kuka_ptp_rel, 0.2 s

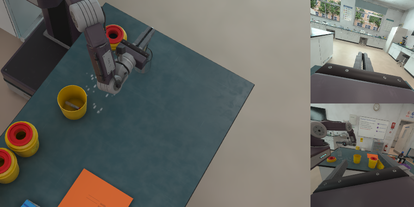R joints 22 45 108 68 95 4, 405 -62 326, 0 100 -10, 93 4 36, 110. L joints 59 71 78 -61 100 154, 29 567 215, -100 2 -9, 2 100 0, 7. Torso joints 762. Camera 863 962 1710, -37 -14 -92, -51 86 7

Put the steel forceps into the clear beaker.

R: PTP_REL {A1 -0.06, A2 0.01, A3 -0.04, A4 0.05, A5 -0.03, A6 0.06}
L: PTP_REL {A1 -0.49, A2 4.20, A3 -3.58, A4 0.54, A5 -0.07, A6 0.65}
L: GRIP(0.0)
